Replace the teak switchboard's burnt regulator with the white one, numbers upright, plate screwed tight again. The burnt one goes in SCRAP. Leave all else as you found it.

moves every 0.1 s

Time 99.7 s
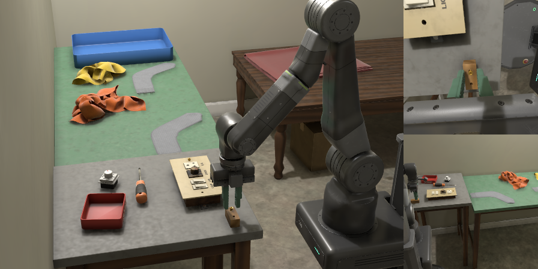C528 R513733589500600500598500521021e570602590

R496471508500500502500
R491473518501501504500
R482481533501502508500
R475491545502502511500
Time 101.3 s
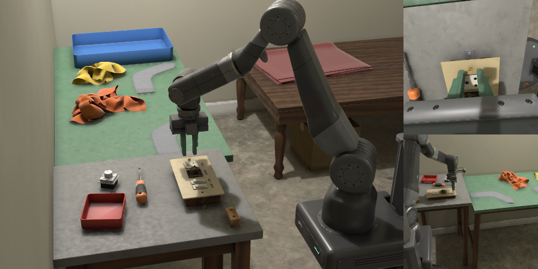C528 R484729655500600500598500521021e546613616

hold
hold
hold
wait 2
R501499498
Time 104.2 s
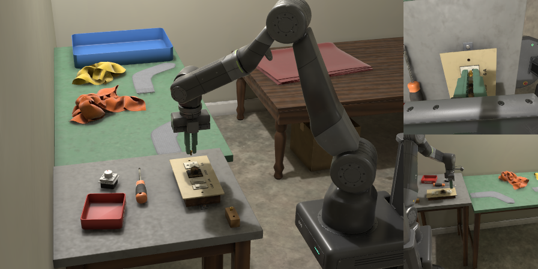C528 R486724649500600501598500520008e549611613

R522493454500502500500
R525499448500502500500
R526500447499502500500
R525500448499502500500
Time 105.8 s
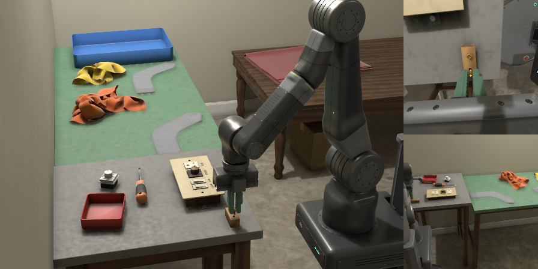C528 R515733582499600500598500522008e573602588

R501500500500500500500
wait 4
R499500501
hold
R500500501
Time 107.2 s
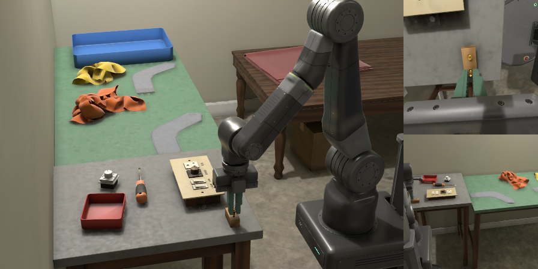C528 R515734582500600500598500521008e571602588

R500504500
R500504500
R500504500
R501503500
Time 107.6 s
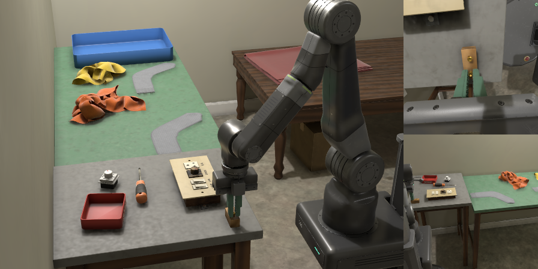C528 R515736582500600500598500521008e569603587

hold
hold
R501500500500500499514
hold
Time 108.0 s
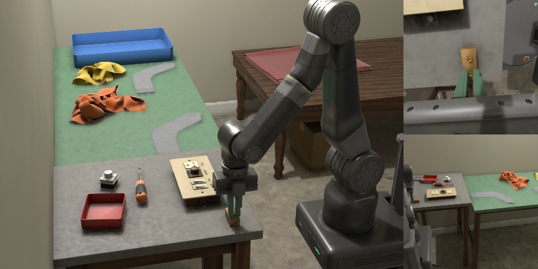C528 R515736582500600500598500521008e569603587

hold
hold
R500500501
hold
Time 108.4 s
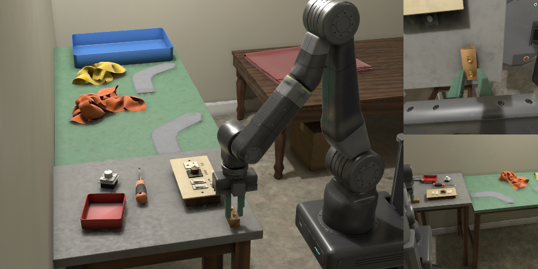C528 R515736582500600500598500521022e569603587

R500490500
R500472501
R500467511499500505496
R499477527497500512500
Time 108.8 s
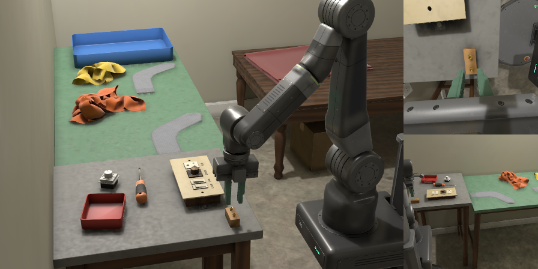C528 R514726585495600499598505521022e579601591

R496489542495500518500
R495496552494500522500
R496499551495500522500
R496500542496500519500
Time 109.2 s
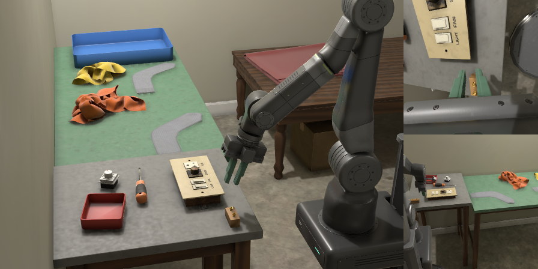C528 R513724606464593491591537520018e592599598

R496500535497501516500
R497500534497501514500
R498500532497500513500
R498500530498500513500
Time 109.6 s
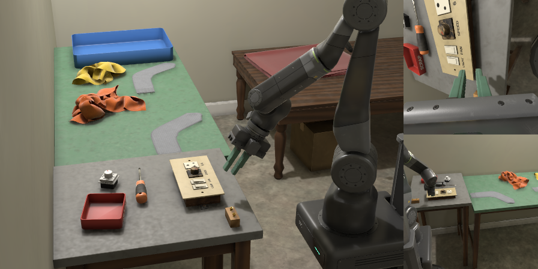C528 R512724621445582487581557516018e592599599

R497500529498500513500
R497501527497499515500
R496502523496499518500
R495503521495500520500
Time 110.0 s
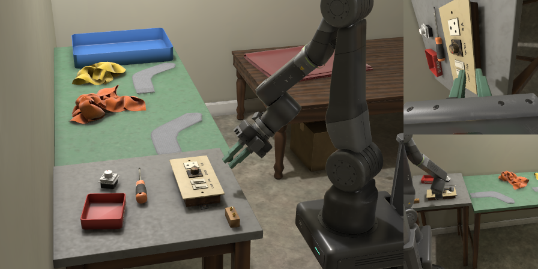C528 R511725632426565484564576513018e583600609

R495505515495500522500
R495508507495499525500
R495509502494500526500
R496510501494500526500
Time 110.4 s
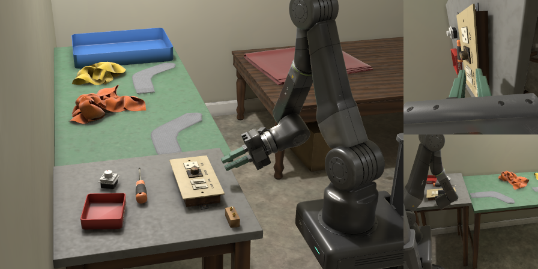C528 R509729636408532480532595506018e569612642

R497510499494500526500
R497511498495500521500
R495514496497500514500
R495511496499499507500
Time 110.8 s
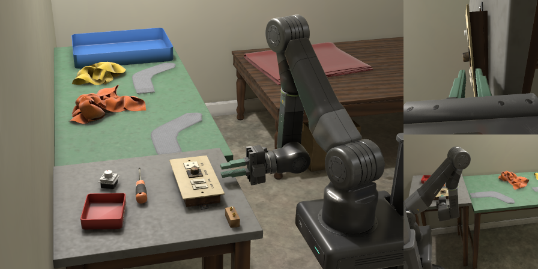C528 R507734636402505480505600501018e557639672

R496506497500499503500
hold
hold
hold
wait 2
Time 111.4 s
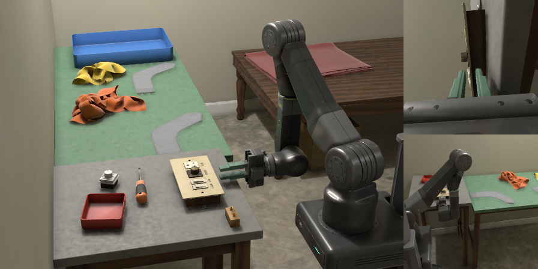C528 R507735636402504479504600501018e555643674

R500500498
hold
hold
R500499499
R496499498
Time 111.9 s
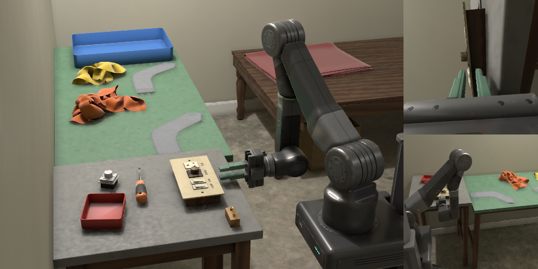C528 R506735635402504479504600501018e554643674

R491500497
R488500496
R489500496
R494499497
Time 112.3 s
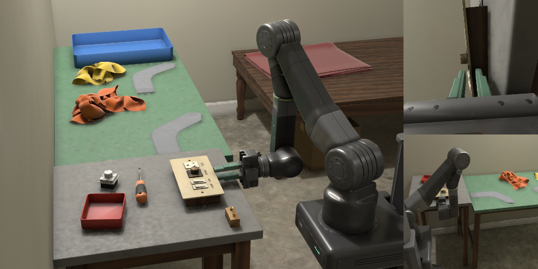C528 R502735634402504479504600501018e550642671

hold
hold
R501500499499500500482
hold
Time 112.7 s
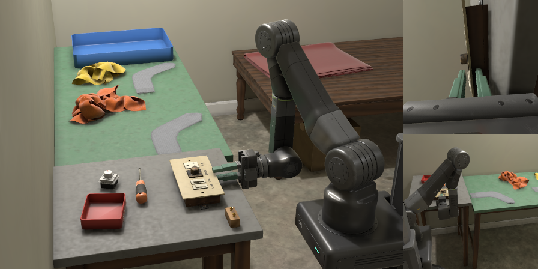C528 R501735634402504479504600500017e550642671

hold
hold
hold
hold
R500495499
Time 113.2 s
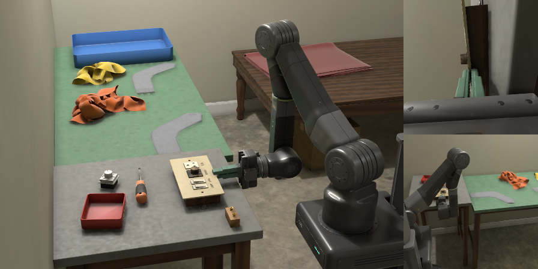C528 R501735634402503479503600500003e550642671

R501489499
R501482499
R502479500
R508481501500500501500
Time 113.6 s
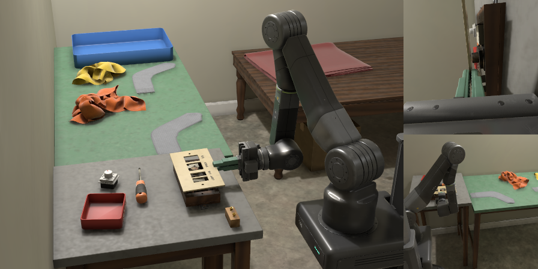C528 R502727634402504479504600500003e554634665

R517485504
R528491506
R536497508
R539499509
